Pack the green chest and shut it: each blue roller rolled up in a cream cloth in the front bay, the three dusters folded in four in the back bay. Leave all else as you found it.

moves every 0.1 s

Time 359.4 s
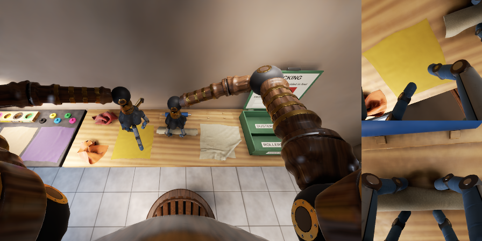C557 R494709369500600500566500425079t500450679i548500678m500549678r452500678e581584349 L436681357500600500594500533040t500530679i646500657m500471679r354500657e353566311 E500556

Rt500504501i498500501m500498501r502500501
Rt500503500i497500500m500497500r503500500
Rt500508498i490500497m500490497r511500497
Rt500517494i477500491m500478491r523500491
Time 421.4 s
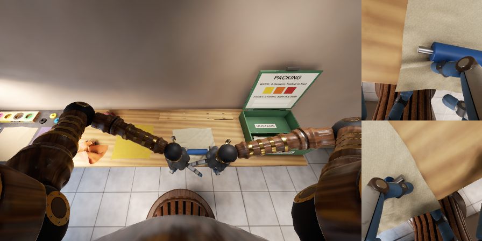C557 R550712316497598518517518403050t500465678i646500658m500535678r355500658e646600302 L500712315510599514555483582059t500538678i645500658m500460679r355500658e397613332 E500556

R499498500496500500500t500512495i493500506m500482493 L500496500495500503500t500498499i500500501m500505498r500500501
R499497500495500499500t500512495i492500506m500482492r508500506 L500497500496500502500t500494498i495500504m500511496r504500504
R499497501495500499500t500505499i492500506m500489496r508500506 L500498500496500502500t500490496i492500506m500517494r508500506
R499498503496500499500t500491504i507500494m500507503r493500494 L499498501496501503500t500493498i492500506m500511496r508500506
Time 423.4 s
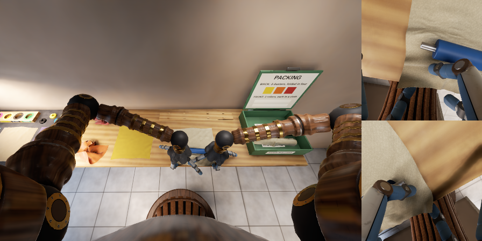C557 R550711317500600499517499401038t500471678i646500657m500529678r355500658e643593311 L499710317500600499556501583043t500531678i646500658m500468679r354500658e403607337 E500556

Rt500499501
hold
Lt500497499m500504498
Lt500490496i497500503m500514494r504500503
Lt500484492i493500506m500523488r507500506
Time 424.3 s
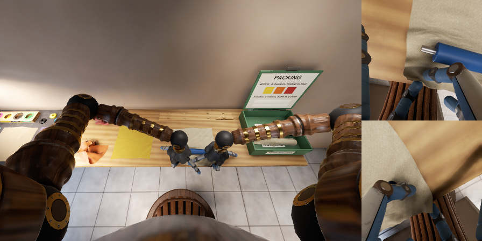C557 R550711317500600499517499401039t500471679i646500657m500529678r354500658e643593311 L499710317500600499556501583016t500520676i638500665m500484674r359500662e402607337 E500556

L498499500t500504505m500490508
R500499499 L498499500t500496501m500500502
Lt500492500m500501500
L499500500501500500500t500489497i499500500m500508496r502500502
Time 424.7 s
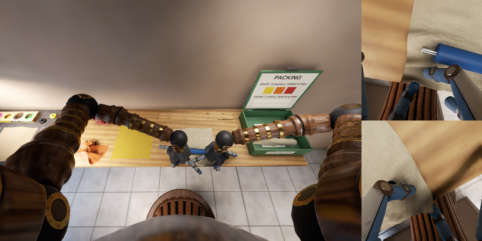C557 R550711317500600499517499401039t500471679i646500657m500529678r354500658e643593311 L498710318500600499556501583018t500517679i645500659m500480678r354500658e402607337 E500556

R499499498 Lt500497500i501500499m500504500r500500499
R499499498501500500500 L498499499t500497501i502500498
R499499499 L498499499m500501502
L499500499500500499500t500496500m500504501
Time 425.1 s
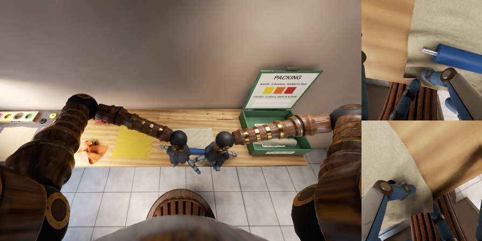C557 R550710317499600500517500401039t500471679i646500657m500529678r354500658e643593310 L498710318500600500556500583010t500513679i643500661m500484679r359500662e402607337 E500556

R499499499 L499500500t500494499m500505500
Lt500494500m500505500
Lt500495500m500506500
Lt500495501m500505500
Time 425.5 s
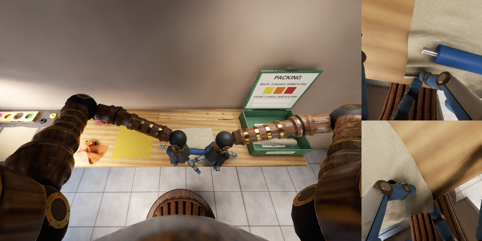C557 R550710317499600500517500401039t500471679i646500657m500529678r354500658e643593310 L498710318500600500556500583000t500507680i643500661m500488680r360500662e401607337 E500556

Lt500494500m500507500
R499498499 L499498499m500509500
R499496500 L499497499t500491496m500512494r495500496
R499494500 L498495500t500482491i499500500m500522485r498500499
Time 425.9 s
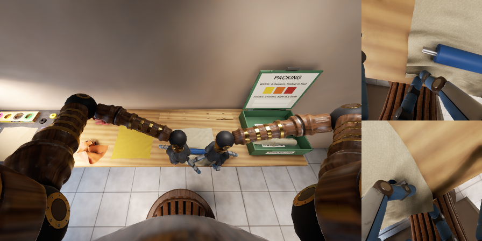C557 R550709317499600500517500401039t500471679i646500657m500529678r354500658e643593311 L498709318500600500556500583000t500507682i643500661m500489683r359500662e401606337 E500556

R499492501 L498492501t500474486i495500504m500531477r503500502
R499491501 L498491502t500475486i492500506m500533476r508500506
R500491500 L498492502i494500505r508500506
R500494500 L498494500i496500503r508500506
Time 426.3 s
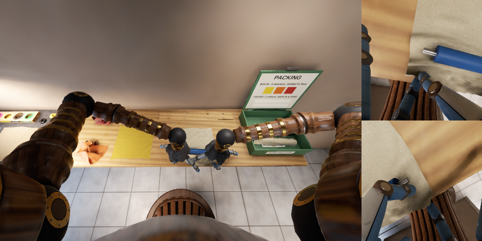C557 R550706317499600500517500401039t500471679i646500657m500529678r354500658e644590311 L497706319500600500556500583000t500504681i631500669m499487682r365500667e400604337 E500556

R499497500500500499500 Li498500501r508500505
L499499499r508500505
Lr508500505
Li496500502r508500504
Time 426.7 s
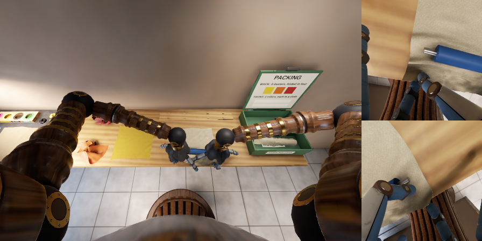C557 R550706318500600500517500401039t500471679i646500657m500529678r354500658e643590311 L497706319500600500556500583000t500502680i629500671m499486683r375500673e400604337 E500556

Li495500503r506500503
Li494500503r504500502
R500499500 Li495500503r505500502
Li496500502
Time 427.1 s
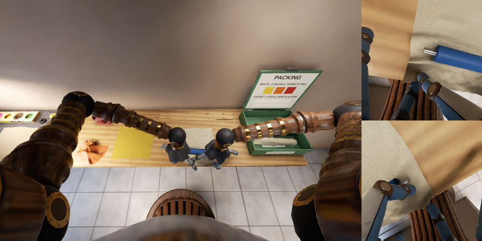C557 R550706318500600500517500401039t500471679i646500657m500529678r354500658e643590312 L497706319500600500556500583000t500502680i623500674m499485683r382500676e400604337 E500556

Li496500502
Lr502500501
Li497500501
Li497500501
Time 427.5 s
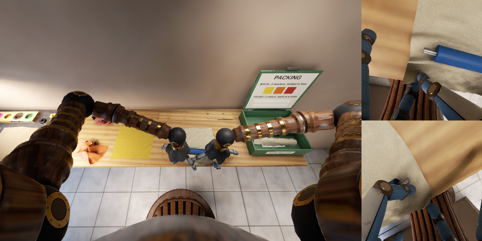C557 R550706318500600500517500401039t500471679i646500657m500529678r354500658e643590311 L497706319500600500556500583000t500502680i619500676m500485683r384500677e400604337 E500556

hold
Li497500501
hold
hold
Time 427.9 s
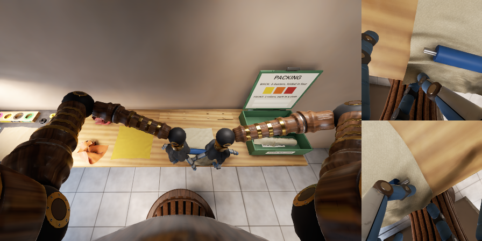C557 R550706318500600500517500401039t500471679i646500657m500529678r354500658e643590311 L497706319500600500556500583000t500502680i615500677m500485683r385500677e400604337 E500556

hold
hold
hold
hold
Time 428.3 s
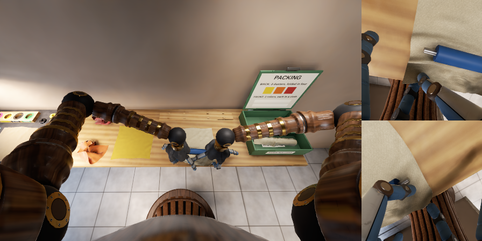C557 R550706318500600500517500401039t500471679i646500657m500529678r354500658e643590311 L497706319500600500556500583000t500502680i615500677m500485683r385500677e400604337 E500556

hold
hold
hold
hold
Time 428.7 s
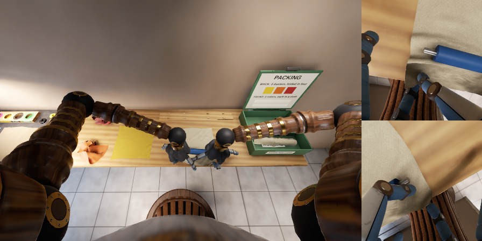C557 R550706318500600500517500401039t500471679i646500657m500529678r354500658e643590311 L497706319500600500556500583000t500502680i615500677m499485683r385500677e400604337 E500556

hold
hold
hold
hold
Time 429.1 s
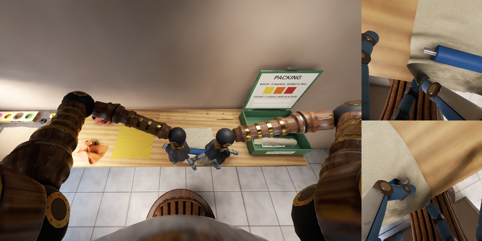C557 R550706318500600500517500401039t500471679i646500657m500529678r354500658e643590311 L497706319500600500556500583000t500501680i615500677m499485683r385500677e400604337 E500556

hold
hold
hold
hold
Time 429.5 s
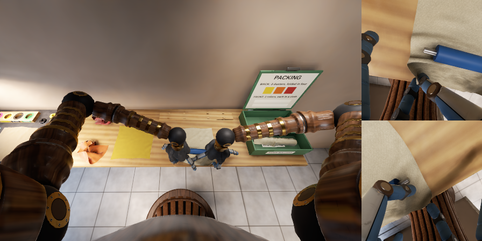C557 R550706318500600500517500401039t500471679i646500657m500529678r354500658e643590311 L497706319500600500556500583000t500501680i615500677m500485683r385500677e400604337 E500556

hold
hold
hold
hold
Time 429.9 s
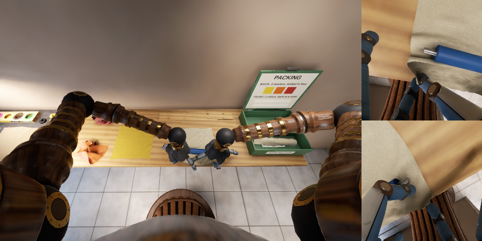C557 R550706318500600500517500401039t500471679i646500657m500529678r354500658e643590311 L497706319500600500556500583000t500501680i615500677m500485683r385500677e400604337 E500556

hold
hold
R498502499
R498506498
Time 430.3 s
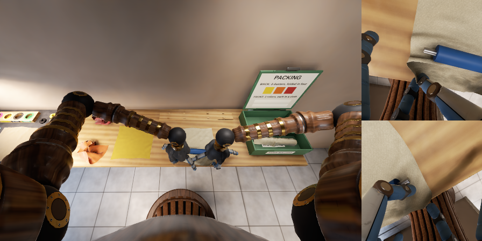C557 R550706318500600500517500401039t500471679i646500657m500529678r354500658e643590312 L497706319500600500556500583000t500501679i615500677m500485683r385500677e400604337 E500556

R498508498
R497508498
R497506498
R498504498
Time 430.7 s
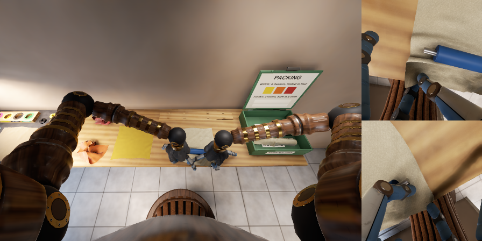C557 R549710317500600500517500401039t500471679i646500657m500529678r354500658e642593312 L497706319500600500556500583000t500501680i615500677m500485683r385500677e400604337 E500556

hold
R499500499
Rt500502500m500498500
Rt500507497i498500502m500491496r502500502
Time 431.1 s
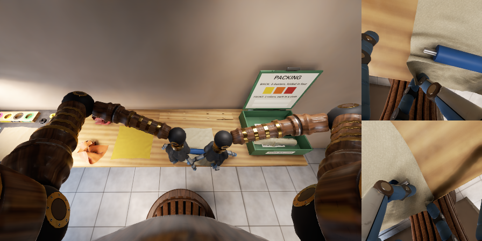C557 R549710317500600500517500401037t500472679i646500657m500528678r354500658e642594312 L497706319500600500556500583000t500501679i615500677m501485683r385500677e400604337 E500556

Rt500514493i494500505m500480490r506500505
Rt500517491i493500506m500475486r508500506
Ri492500506m500482490r508500506
Rt500507497i492500506m500490495r508500506
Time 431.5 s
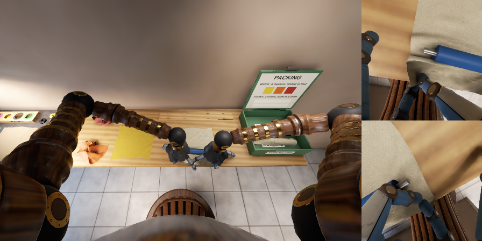C557 R549710317500600500517500401000t500488670i638500664m500505666r363500664e642594312 L497706319500600500556500583000t500501679i615500677m501485683r385500677e400604337 E500556

Rt500486508i506500494m500518512r492500494
Rt500493505i505500496m500510508r495500496
R499500499t500491507i509500492m500515510r491500493
Rt500498503i505500496
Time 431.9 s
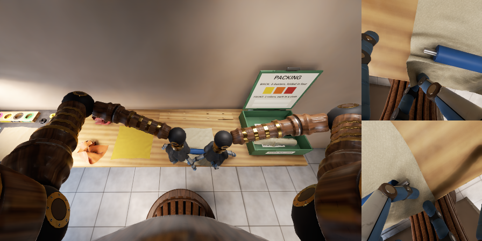C557 R549710317500600500517500401020t500479678i643500659m500518677r356500659e642594312 L497706319500600500556500583000t500501679i615500677m501485683r385500677e400604337 E500556

Rt500501502m500504503
Rm500500501
Rt500505500
Rt500503499m500499499
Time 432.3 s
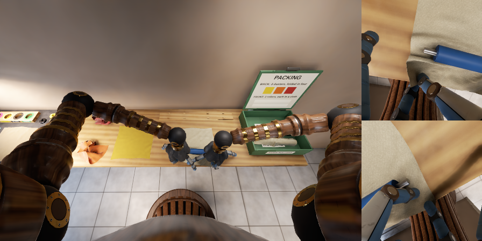C557 R549710317500600500517500401019t500482679i646500657m500520678r354500658e642594312 L497706319500600500556500583000t500501679i615500677m501485683r385500677e400604337 E500556

Rt500509496i496500504m500490495r502500502
Rt500501500i500500501m500499500r500501500
Rt500506497i497500503m500491496r502500501
Rt500510494i495500504m500485491r505500504
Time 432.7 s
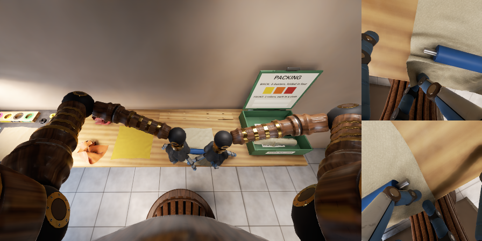C557 R549710317500600500517500401006t500487676i644500659m500514675r357500661e642594312 L497706319500600500556500583000t500501679i615500677m501485683r385500677e400604337 E500556

Rt500499502i501500499m500500503r498500498
Ri503500497m500505505
Rt500494504i504500497m500508505r493500494
Rt500506497i497500502m500493496r498500498
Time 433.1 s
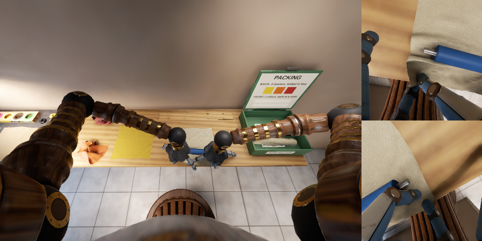C557 R549710317500600500517500401010t500485679i646500658m500515678r357500660e642594312 L497706319500600500556500583000t500501679i615500677m501485683r385500677e400604337 E500556

Rt500502500i501500499m500499501r497500497
Rt500501500i501500499m500499500
Rt500504498i502500498m500493496r499500499
Rt500499500i504500496m500501500r496500496
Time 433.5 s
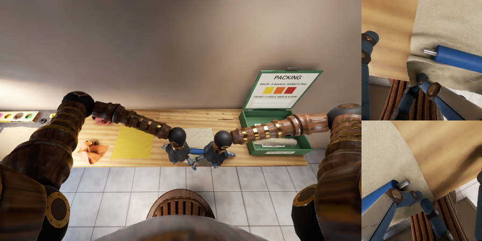C557 R549710317500600500517500401000t500491676i641500662m500509675r359500662e642594312 L497706319500600500556500583000t500501679i615500677m501485683r385500677e400604337 E500556

Rt500505497i501500499m500492496r498500498
Rt500510494i499500501m500485491r501500501
Rt500515490i495500504m500478485r505500504
Rt500511493i491500506m500484489r509500506
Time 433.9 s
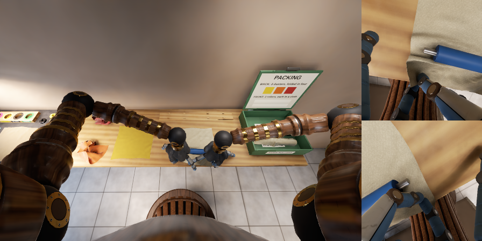C557 R549710317500600500517500401000t500492675i637500665m500506674r363500665e642594312 L497706319500600500556500583000t500501679i615500677m501485683r385500677e400604337 E500556

Rt500498504i507500493m500504505r493500493
Rm500505505
Rt500499502m500503504
Rt500503500i505500496m500498501r495500496
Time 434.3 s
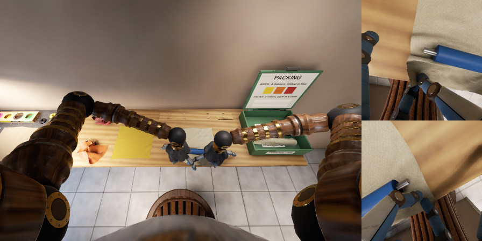C557 R549710317500600500517500401000t500490679i645500658m500510679r355500658e642594312 L497706319500600500556500583000t500501679i615500677m501485683r385500677e400604337 E500556

Rt500503498i501500500m500497498r499500500
Rt500509495i497500503m500487492r502500503
Rt500516490i493500506m500477484r507500506
Rt500510494i493500506m500485491r507500506
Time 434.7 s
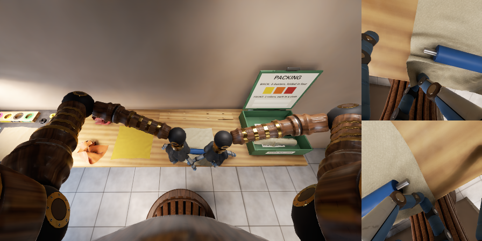C557 R549710317500600500517500401000t500494678i642500661m500508678r358500661e642594312 L497706319500600500556500583000t500501679i615500677m501485683r385500677e400604337 E500556

Rt500503498i492500506m500495497r508500506
Rt500500499i492500506m500498499r508500506
Rt500500499i492500506r508500506
Ri494500504m500498498r506500504
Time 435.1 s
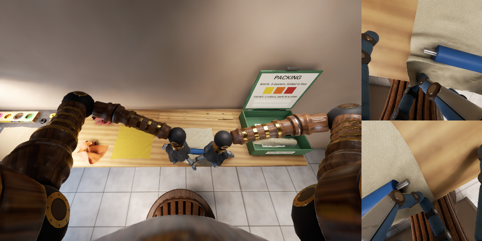C557 R549710317500600500517500401000t500492678i633500668m500508678r367500668e642594312 L497706319500600500556500583000t500501679i615500677m501485683r385500677e400604337 E500556

R500498498t500500499i499500500m500500499r500499500
R500497497t500496500i509500493m500504500r491500493
R500496497t500492501i515500489m500508501r486500489
R500495497i512500491m500507501r488500490
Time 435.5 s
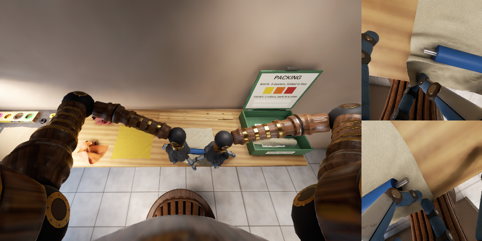C557 R549709317500600500517500401007t500486678i642500661m500513678r359500661e642593311 L497706319500600500556500583000t500501679i615500677m501485683r385500677e400604337 E500556

R499495496t500494501i507500494m500507501
R499495495t500496501m500505501
R499496495t500496500m500505500
R500497496t500497500m500504500
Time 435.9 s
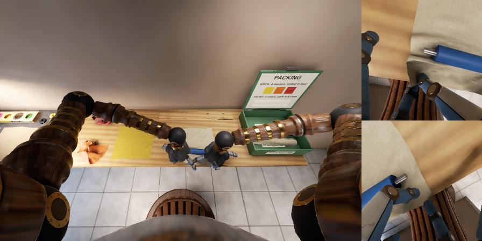C557 R549707315500600500517500401019t500481679i646500657m500519678r354500657e643593311 L497706319500600500556500583000t500501679i615500677m501485683r385500677e400604337 E500556

R500499495503500501500t500496500m500504500
R499499494505500501500r501500501
R499499493506500501500t500496500m500504500r501501501 Lt500482490m499534478
R499499493507499501500r501502501 Lt500480488m499537475
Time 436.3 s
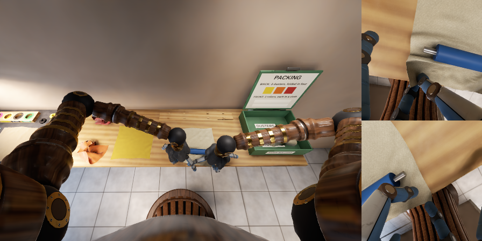C557 R549707314499600507515507401027t500476679i646500657m500523678r355498658e645594308 L497706319500600500557500582000t500501679i615500677m501485683r383498677e400604338 E500556

R500500492507499501500t500495500m500505500
R499500492507498501500t500497500m500503500r500504500
R499500491507498501500t500494500m500506500
R499499491507497501500t500498500m500503500r500506500
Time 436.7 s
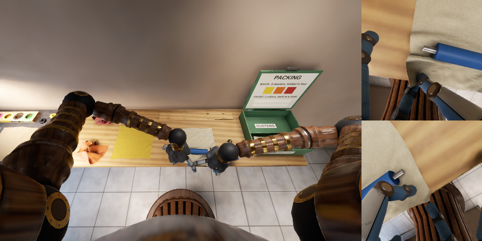C557 R549707312497599516513517402038t500471679i646500657m500528678r356496658e647598302 L497706318500600500558500581000t500501679i615500677m501485683r380495675e400604338 E500556

R499499491508496501500t500494500m500506500
R498500491508496500500t500497500m500503500r499507500e501506495
R498500492507496500500t500494500m500506500r499508500e499502500
R499500493507495500500r498508499e499499502
